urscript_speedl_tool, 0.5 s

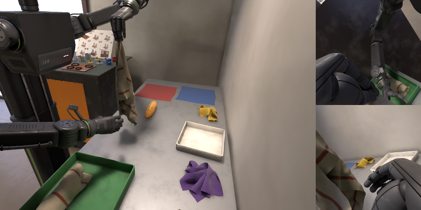R -178 394 607, 0 39 92, 100 -8 3, 42, tips 13 12 104, 17 67 106, 4 67 105, -11 67 102, -23 69 92. L -155 101 727, -9 99 -14, 53 17 83, 0, tips 10 -37 104, 18 -39 105, 3 -41 107, -10 -39 102, -24 -40 92. Base. Camera 1383, 1 48 88, 100 -3 0

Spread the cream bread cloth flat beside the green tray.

speedl(in_tool([0.005, 0.000, 0.062, 0.00, 0.06, 0.11]), a=5) # right
rq_move(122) # right
set_thumb([0.000, 0.000, 0.000]) # right
set_index([0.000, 0.000, 0.000]) # right
set_middle([0.000, 0.000, 0.000]) # right
set_ring([0.000, 0.000, 0.000]) # right
set_little([0.000, 0.000, 0.000]) # right
speedl(in_tool([0.000, 0.000, 0.000, 0.00, 0.00, 0.00]), a=5) # left
rq_move(254) # left
set_thumb([0.000, 0.000, 0.000]) # left
set_index([0.000, 0.000, 0.000]) # left
set_middle([0.000, 0.000, 0.000]) # left
set_ring([0.000, 0.000, 0.000]) # left
set_little([0.000, 0.000, 0.000]) # left
set_base([0.000, 0.000, 0.000])
